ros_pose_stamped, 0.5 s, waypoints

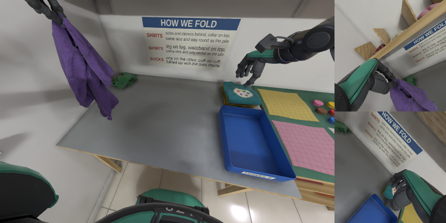R 542 -216 278, 10 2 -100, 97 22 10, 40, tips 15 19 124, 21 74 125, 4 74 125, -13 75 122, -28 76 109. L 466 356 475, 47 5 -88, -88 -12 -47, 0, tips 16 -34 125, 22 -48 125, 8 -48 126, -13 -47 122, -28 -49 109. Base. Head 9 43. Camera 129 13 526, 64 11 -76, 15 -99 -2
right_pose: {position: {x: 0.5416, y: -0.2162, z: 0.2776}, orientation: {x: 0.625, y: 0.779, z: 0.037, w: 0.034}}
right_gripper: {position: 0.0400}
right_thumb: {thumb_x: 0.0150, thumb_y: 0.0193, thumb_z: 0.1243}
right_index: {index_x: 0.0210, index_y: 0.0742, index_z: 0.1252}
right_middle: {middle_x: 0.0040, middle_y: 0.0743, middle_z: 0.1249}
right_ring: {ring_x: -0.0126, ring_y: 0.0750, ring_z: 0.1220}
right_little: {little_x: -0.0278, little_y: 0.0765, little_z: 0.1093}
left_pose: {position: {x: 0.4660, y: 0.3556, z: 0.4747}, orientation: {x: -0.731, y: 0.638, z: -0.163, w: 0.177}}
left_gripper: {position: 0.0000}
left_thumb: {thumb_x: 0.0159, thumb_y: -0.0336, thumb_z: 0.1250}
left_index: {index_x: 0.0220, index_y: -0.0481, index_z: 0.1249}
left_middle: {middle_x: 0.0077, middle_y: -0.0483, middle_z: 0.1259}
left_ring: {ring_x: -0.0128, ring_y: -0.0471, ring_z: 0.1220}
left_little: {little_x: -0.0277, little_y: -0.0488, little_z: 0.1092}
base: {forward: 0.0000, left: 0.0000, turn_left: 0.000}
head: {pan: 0.151, tilt: 0.751}

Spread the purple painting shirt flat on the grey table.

right_pose: {position: {x: 0.5417, y: -0.2163, z: 0.2776}, orientation: {x: 0.625, y: 0.779, z: 0.037, w: 0.034}}
right_gripper: {position: 0.0402}
right_thumb: {thumb_x: 0.0151, thumb_y: 0.0191, thumb_z: 0.1243}
right_middle: {middle_x: 0.0040, middle_y: 0.0735, middle_z: 0.1248}
right_ring: {ring_x: -0.0126, ring_y: 0.0751, ring_z: 0.1220}
right_little: {little_x: -0.0277, little_y: 0.0758, little_z: 0.1093}
left_pose: {position: {x: 0.4630, y: 0.2967, z: 0.4484}, orientation: {x: -0.666, y: 0.710, z: -0.170, w: 0.153}}
left_thumb: {thumb_x: 0.0190, thumb_y: -0.0700, thumb_z: 0.1085}
left_index: {index_x: 0.0190, index_y: -0.0311, index_z: 0.1162}
left_middle: {middle_x: 0.0053, middle_y: -0.0383, middle_z: 0.1204}
left_ring: {ring_x: -0.0128, ring_y: -0.0470, ring_z: 0.1220}
left_little: {little_x: -0.0277, little_y: -0.0487, little_z: 0.1092}
base: {forward: 0.0001, left: 0.0000, turn_left: 0.000}
head: {pan: 0.149, tilt: 0.750}
